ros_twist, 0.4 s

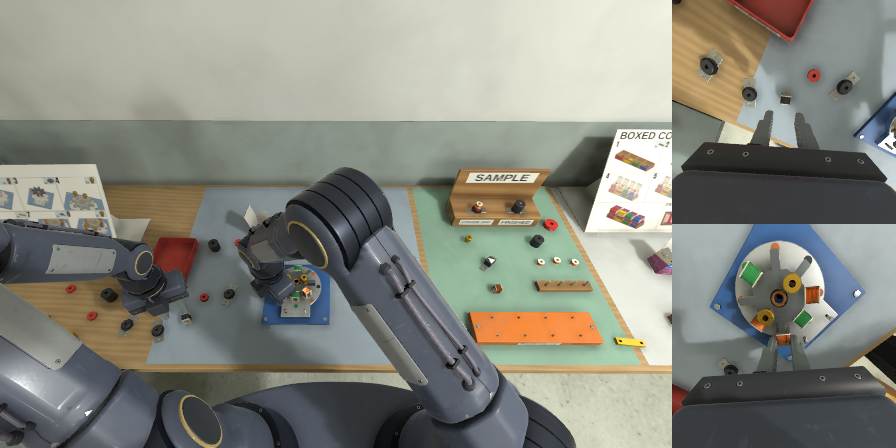R 395 146 852, 1 0 -100, -71 -70 0, 18. L 345 372 885, 0 0 -100, 39 -92 0, 31. Base. Head 0 52. Camera 48 3 1591, 61 0 -79, 0 -100 0

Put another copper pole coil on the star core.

right_twist: {linear: {x: 0.015, y: -0.014, z: 0.001}, angular: {x: 0.00, y: 0.00, z: 0.00}}
right_gripper: {position: 0.010}
left_twist: {linear: {x: 0.000, y: 0.000, z: 0.000}, angular: {x: 0.00, y: 0.00, z: 0.00}}
left_gripper: {position: 0.031}
cmd_vel: {linear: {x: 0.000, y: 0.000}, angular: {z: 0.000}}
head: {pan: 0.00, tilt: 0.00}
